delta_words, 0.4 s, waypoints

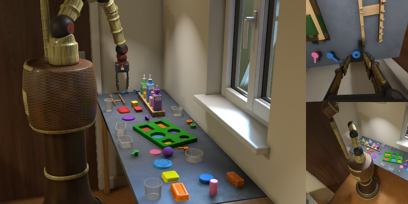R -215 794 2724, -2 98 19, -99 0 -15, 47. Camera 1633, 0 32 95, 100 0 0

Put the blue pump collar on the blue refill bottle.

R right 3 down 28 tipaway 0
